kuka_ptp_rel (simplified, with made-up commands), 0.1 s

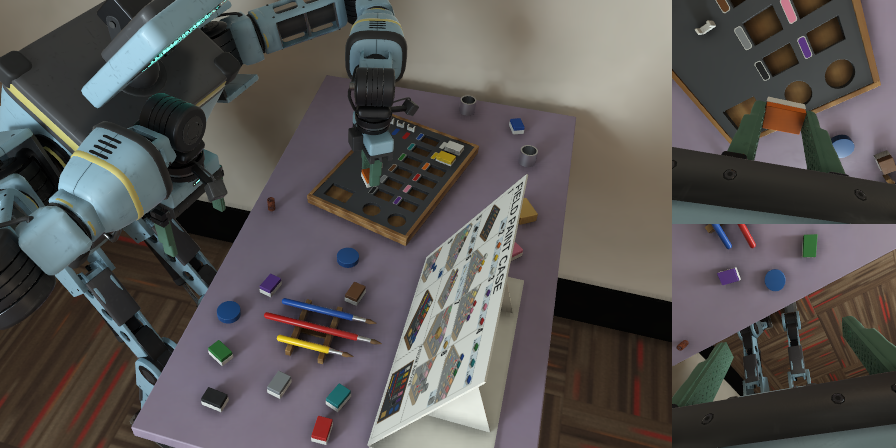R joints 147 39 -82 127 -59 96 -89, 341 -132 234, 0 0 -100, 0 -100 0, 110. L joints 139 57 -104 119 -80 87 -70, 445 260 103, -1 0 -100, 75 -66 0, 37. Torso joints 356. Base. Camera 974 -687 1060, -38 59 -71, 84 54 -1

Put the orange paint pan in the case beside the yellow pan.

R: PTP_REL {A1 0.08, A2 0.00, A3 0.05, A4 -0.03, A5 0.07, A6 0.05, A7 0.00}
L: PTP_REL {A1 0.53, A2 1.54, A3 -0.72, A4 -2.23, A5 0.02, A6 0.31, A7 0.41}
L: GRIP(0.0)
